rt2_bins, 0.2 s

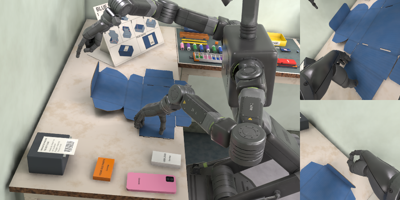R 641 49 1026, -4 -1 -100, 98 19 -4, 0, tips 33 78 94, 29 110 122, 6 40 64, -10 38 59, -22 38 55. L 384 242 837, 1 1 -100, -89 45 -1, 68, tips 15 -5 124, 21 -88 125, 4 -87 125, -13 -89 122, -28 -91 109. Base. Camera 407 1360 1694, 0 -84 -55, -99 -5 9

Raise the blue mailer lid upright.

0 126 132 109 123 150 136 255 128 128 128 128 128 128 128 128 128 128 128 128 128 128 128 128 128 128 128 128 128 75 128 128 128 128 129 128 128 127 128 128 128 128 128 128 128 128 128 128
